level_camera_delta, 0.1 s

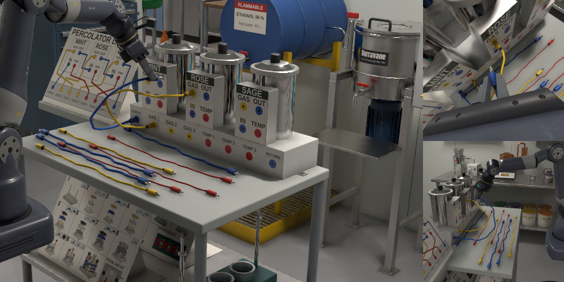R -164 468 1974, 50 85 17, 34 -1 -94, 15. Base. Camera 703, 1 32 95, 100 -2 0

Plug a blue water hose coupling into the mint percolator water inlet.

R470518533501482501485 B500500500
